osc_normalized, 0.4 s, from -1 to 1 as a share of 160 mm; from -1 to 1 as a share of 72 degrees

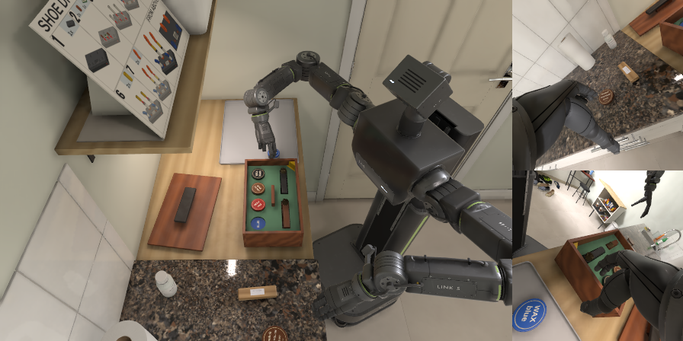R 352 -317 124, 1 1 -100, 11 99 1, 58, tips 12 4 104, 20 75 105, 5 75 105, -8 34 55, -18 33 50. L 468 283 191, 0 0 -100, -97 25 0, 81, tips 13 10 103, 18 -89 104, 3 -90 105, -11 -90 102, -24 -88 86. Base. Camera 744 470 1088, -25 -58 -78, -90 43 -3

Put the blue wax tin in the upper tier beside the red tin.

[-0.157, -0.171, -0.184, 0.000, -0.003, 0.179, -0.45, 0.000, 0.000, 0.000, 0.000, 0.000, 0.000, 0.000, 0.000, 0.000, 0.000, 0.000, 0.000, 0.000, 0.000, 0.000, 0.000, 0.000, 0.000, 0.000, 0.000, 0.000, -1.00, 0.000, 0.000, 0.000, 0.000, 0.000, 0.000, 0.000, 0.000, 0.000, 0.000, 0.000, 0.000, 0.000, 0.000, 0.000, 0.000, 0.000, 0.000]
